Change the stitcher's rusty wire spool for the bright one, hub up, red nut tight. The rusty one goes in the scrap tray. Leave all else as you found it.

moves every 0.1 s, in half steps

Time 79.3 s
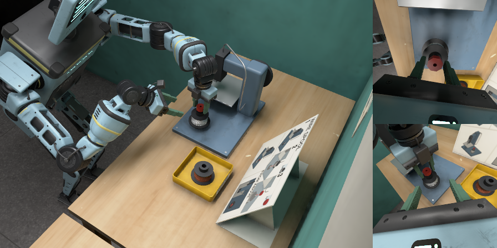C548 R510749496578557527533500406070e419768448 L534767513501600500581499441044e490723575

L500500500500386500500
L500500500500386500500
L498500499500384500500
L500500500500384500500
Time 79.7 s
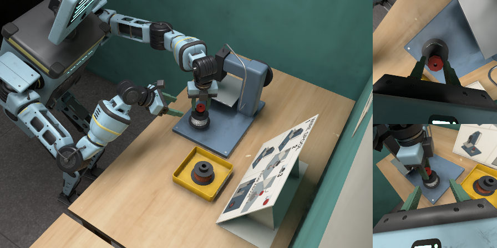C548 R510749496578557527533500406070e419768448 L534766513500600500597500523044e490723575

L500500500501386498500
L500500500501386498500
L500500500501386498500
L500500500500386500500
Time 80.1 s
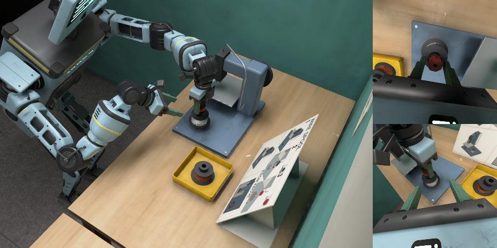C548 R510749496578557527533500406070e419768448 L534766513500600500547500588044e489724575

L500500500498384499500
L500500500501384498500
L500500500501386498500
L500500500500386500500
